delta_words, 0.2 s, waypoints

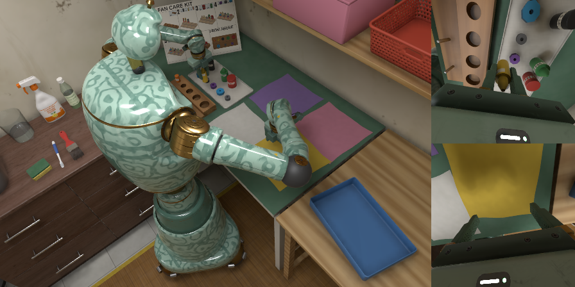R 88 1116 818, 0 100 0, 60 0 -80, 110. L -221 1127 1297, 1 100 0, 80 -1 60, 27. Base. Camera 1237, -11 79 61, 99 14 0

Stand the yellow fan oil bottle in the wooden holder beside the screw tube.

R right 0 tipaway 0 L left 100 down 2 away 17 tipaway 0 close 3 B501500500
